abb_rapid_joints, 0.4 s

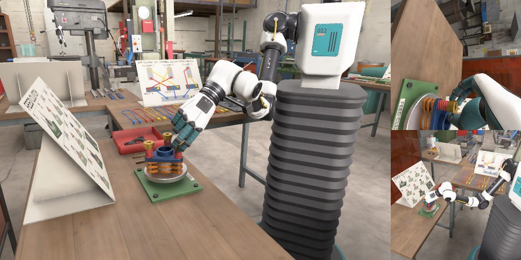R joints 28 1 92 -19 -72 -30, 591 -327 124, 15 -59 -79, 97 25 0, 18, tips 12 29 124, 24 61 125, 5 62 124, -10 43 56, -22 42 51. Torso joints 396. Base. Camera 1135 -44 373, -87 -38 -33, -40 92 1
MoveAbsJ [28.3,1.1,91.6,-19.1,-72.3,-29.6], vmax, fine, tool0;
g_MoveTo 18.2;
Set_thumb [12.0,28.5,123.9];
Set_index [24.1,61.1,124.5];
Set_middle [4.7,62.3,124.4];
Set_ring [-10.0,43.0,55.9];
Set_little [-21.7,41.7,51.1];
Set_torso [396.5];
Set_base [0.0,0.0,0.0];

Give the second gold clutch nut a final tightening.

MoveAbsJ [29.3,-0.2,89.6,-23.9,-72.3,-25.5], vmax, fine, tool0;
g_MoveTo 3.4;
Set_thumb [22.3,66.1,105.9];
Set_index [20.7,44.3,117.7];
Set_middle [4.9,45.0,116.4];
Set_ring [-10.3,42.4,55.8];
Set_little [-21.0,40.9,51.7];
